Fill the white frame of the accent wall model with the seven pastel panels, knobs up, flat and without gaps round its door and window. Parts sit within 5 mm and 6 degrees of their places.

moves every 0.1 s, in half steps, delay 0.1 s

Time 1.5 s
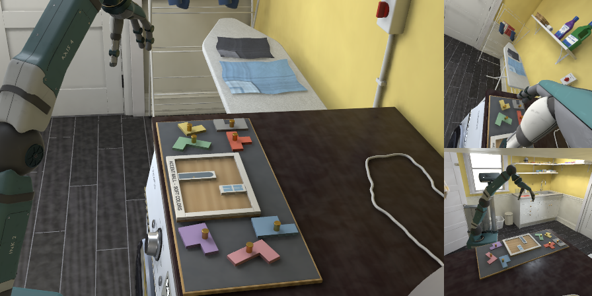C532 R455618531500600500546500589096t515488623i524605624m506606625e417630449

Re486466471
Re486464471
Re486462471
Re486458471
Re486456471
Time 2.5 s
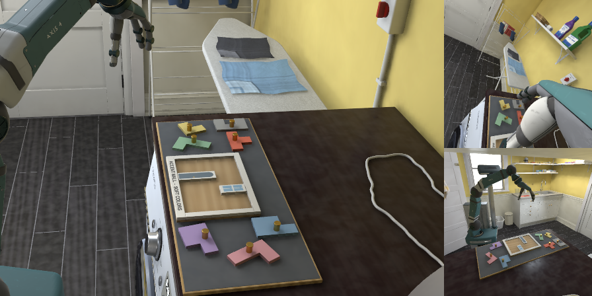C532 R455618531500600500546500589096t515488623i524605624m506606625e410609435

Re490456481
Re491456482
Re492456484
Re493456486
Re494456487
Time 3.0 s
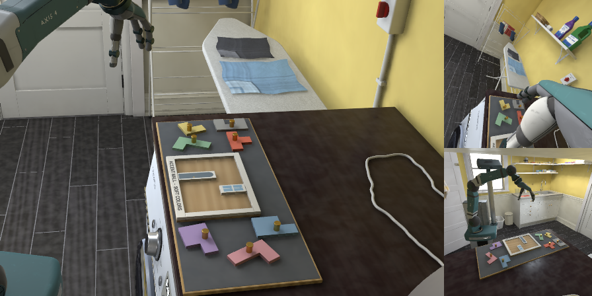C532 R455618532500600500546500589096t515488623i524605624m506606625e407597430

Re495456489
Re495456489
Re496456491
Re496456491
Re496456493
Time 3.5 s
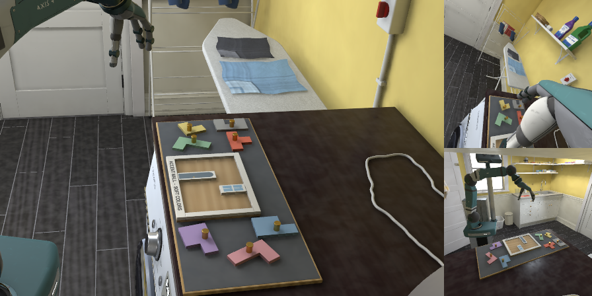C532 R455618532500600500546500589096t515488623i524605624m506606625e406585427

Re497456495
Re497456495
Re498456497
R502498499e498456497
Re499456498
